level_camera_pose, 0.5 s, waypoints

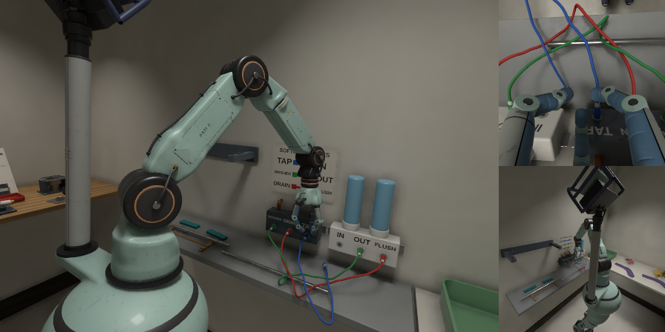R 220 372 793, 4 100 -8, -45 9 89, 27, tips 0 -21 147, 18 11 147, -19 10 147. Base. Camera 542, 1 19 98, 100 -4 0
R555593448504600492455509589027t500500500i500500500m500500500 B500500500

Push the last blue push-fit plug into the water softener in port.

R562589446514599491415517551027
